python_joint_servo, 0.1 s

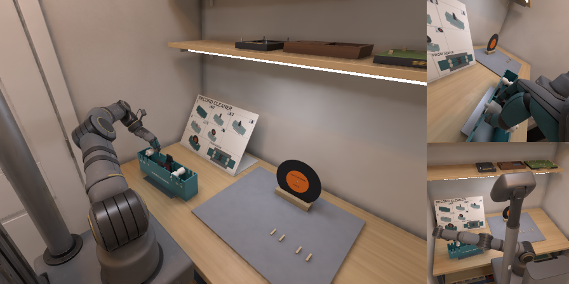R joints -84 63 -41 50 0 96 147, 357 400 135, 33 2 -94, 7 -100 0, 13, tips 14 21 105, 13 55 105, 5 37 53. Torso joints 573. Base. Camera -15 -379 627, 59 64 -49, 74 -68 0
arm.servo_j([-1.472, 1.098, -0.723, 0.877, 0.005, 1.676, 2.572])
arm.gripper.move(0.013)
arm.move_thumb(0.014, 0.021, 0.105)
arm.move_index(0.013, 0.055, 0.105)
arm.move_middle(0.005, 0.037, 0.053)
torso.move(0.573)
base.move(0.000, 0.000, 0.000)

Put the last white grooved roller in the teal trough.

arm.servo_j([-1.464, 1.092, -0.712, 0.881, 0.007, 1.673, 2.537])
arm.gripper.move(0.000)
arm.move_thumb(0.015, 0.035, 0.101)
arm.move_index(0.015, 0.043, 0.102)
